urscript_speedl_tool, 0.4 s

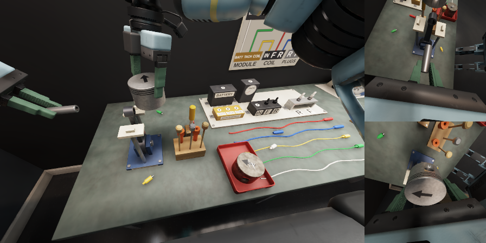R -94 169 294, -16 97 -18, 72 -1 -70, 89. L -338 207 240, 63 77 11, 17 1 -99, 19. Base. Head -9 46. Camera 469, 0 72 69, 100 0 0

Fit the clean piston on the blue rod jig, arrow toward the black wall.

speedl(in_tool([-0.129, -0.062, 0.026, 0.10, -0.02, 0.41]), a=5) # right
rq_move(72) # right
speedl(in_tool([0.000, 0.000, 0.000, 0.00, 0.00, 0.00]), a=5) # left
rq_move(255) # left
set_base([0.000, 0.000, 0.000])
set_head([0.00, 0.00])
